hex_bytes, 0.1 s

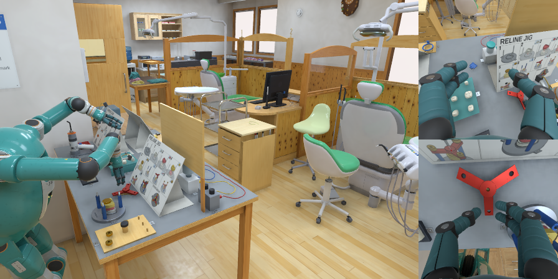R -478 724 1336, 2 100 0, 56 -1 -83, 25, tips 0 -21 146, 12 20 147, -12 20 146. L -519 489 1554, 80 57 18, 25 -5 -97, 73, tips 0 46 145, 12 -45 147, -12 -44 147. Base. Camera 801, 0 35 94, 100 1 0

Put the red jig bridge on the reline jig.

7EC7FE879800800800BC28007D380080082E80080082D8008008008008008008006A7800800800800800800800800800800800800
